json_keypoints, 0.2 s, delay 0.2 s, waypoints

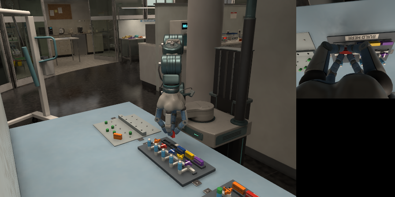R 435 233 85, 0 -1 -100, 73 68 -1, 18, tips 0 -19 157, 19 0 157, 0 19 157, -18 0 157. Base. Camera 928 916 502, -47 -82 -32, -86 51 -3
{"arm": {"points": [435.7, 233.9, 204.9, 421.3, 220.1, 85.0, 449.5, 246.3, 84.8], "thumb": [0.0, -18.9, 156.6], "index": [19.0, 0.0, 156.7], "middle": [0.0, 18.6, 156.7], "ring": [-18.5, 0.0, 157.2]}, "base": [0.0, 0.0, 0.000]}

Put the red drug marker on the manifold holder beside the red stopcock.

{"arm": {"points": [436.9, 253.0, 188.5, 428.3, 243.5, 68.6, 444.9, 261.2, 68.5], "thumb": [0.0, -14.3, 154.6], "index": [10.0, 0.0, 152.3], "middle": [0.0, 9.5, 152.2], "ring": [-8.0, 0.0, 152.3]}, "base": [-0.1, 0.0, -0.001]}
